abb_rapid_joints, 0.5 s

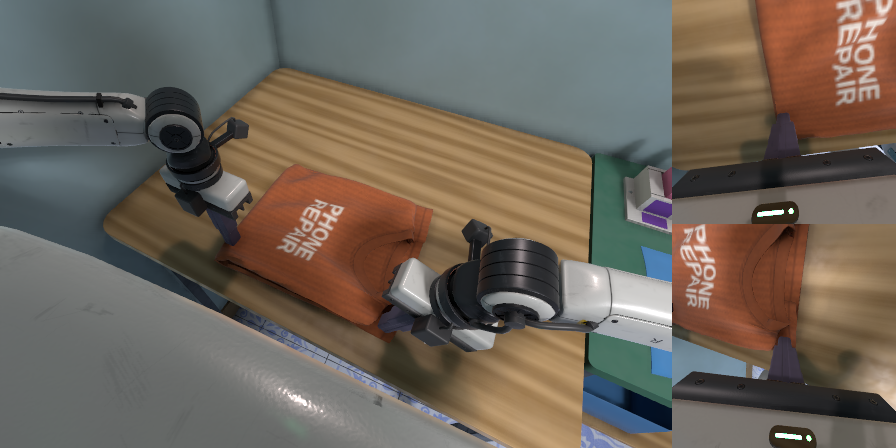R joints 73 27 -98 120 -114 64 -82, 321 21 819, 2 35 -94, -5 -94 -35, 0. L joints 78 76 -98 120 77 -75 43, 355 343 823, 0 0 -100, -6 -100 0, 0. Torso joints 363. Base. Head 24 54. Camera 136 29 1322, 53 24 -81, 41 -91 0
T_ROB_R: MoveAbsJ [72.5,27.4,-97.9,119.5,-114.3,64.0,-81.9], vmax, fine, tool0;
T_ROB_R: g_MoveTo 0.0;
T_ROB_L: MoveAbsJ [77.6,76.2,-97.6,120.5,77.0,-74.6,42.9], vmax, fine, tool0;
T_ROB_L: g_MoveTo 0.0;
Set_torso [362.7];
Set_base [0.0,0.0,0.0];
Set_head [24.1,54.4];

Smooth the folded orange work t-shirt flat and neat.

T_ROB_R: MoveAbsJ [72.3,27.3,-98.2,119.1,-114.4,64.0,-82.0], vmax, fine, tool0;
T_ROB_L: MoveAbsJ [81.1,77.6,-94.0,122.2,81.2,-80.4,42.2], vmax, fine, tool0;
